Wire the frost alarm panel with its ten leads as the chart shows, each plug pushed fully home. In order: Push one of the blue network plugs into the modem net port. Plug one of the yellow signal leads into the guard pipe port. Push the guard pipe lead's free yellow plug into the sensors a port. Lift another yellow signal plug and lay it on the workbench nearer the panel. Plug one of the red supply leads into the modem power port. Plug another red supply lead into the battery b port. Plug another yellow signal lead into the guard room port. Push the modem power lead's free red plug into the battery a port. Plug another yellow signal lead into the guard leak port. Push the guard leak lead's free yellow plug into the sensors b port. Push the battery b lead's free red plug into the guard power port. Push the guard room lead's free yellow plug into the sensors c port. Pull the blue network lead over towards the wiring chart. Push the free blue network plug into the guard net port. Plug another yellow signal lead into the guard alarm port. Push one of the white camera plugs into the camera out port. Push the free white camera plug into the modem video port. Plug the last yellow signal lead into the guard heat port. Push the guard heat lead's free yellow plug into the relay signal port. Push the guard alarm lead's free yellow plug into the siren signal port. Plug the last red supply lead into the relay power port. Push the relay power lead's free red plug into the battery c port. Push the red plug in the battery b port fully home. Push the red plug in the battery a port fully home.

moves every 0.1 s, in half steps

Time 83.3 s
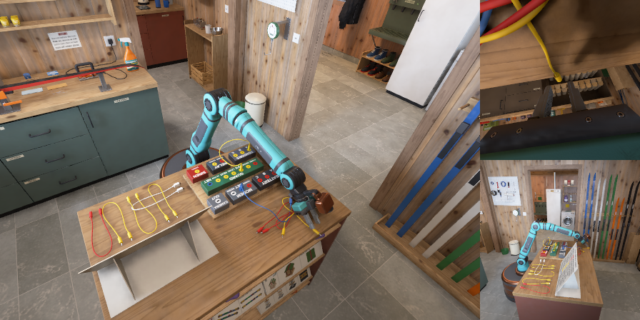C542 R591734406547570447575500566030

R498420500
R496432501
R498452500
R498470502
R498482502
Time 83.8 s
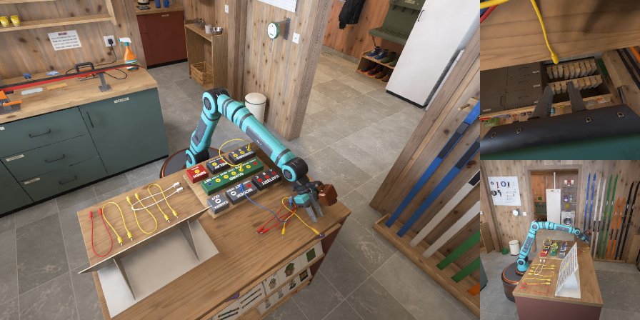C542 R591722406547570447575500566030

hold
hold
hold
hold
R498506500
R498520498502502502500
